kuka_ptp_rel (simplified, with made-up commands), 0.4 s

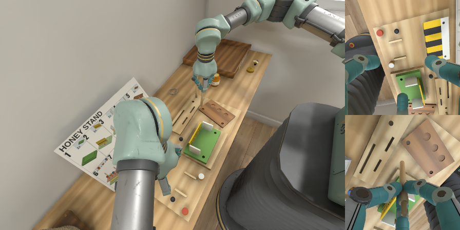R joints 101 28 -101 92 -112 100 29, 533 -128 224, 1 0 -100, -100 -5 -1, 6, tips 0 -9 145, 10 5 146, -11 6 146. L joints 104 53 -91 109 -119 119 34, 458 273 290, 0 0 -100, 96 29 0, 70, tips 0 43 147, 37 -21 147, -37 -21 147. Torso joints 364. Base. Camera 328 350 728, 39 -46 -80, -84 -54 -10

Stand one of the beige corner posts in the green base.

R: PTP_REL {A1 2.43, A2 -3.94, A3 3.72, A4 12.41, A5 1.31, A6 1.41, A7 5.60}
R: GRIP(0.0)
L: GRIP(70.0)
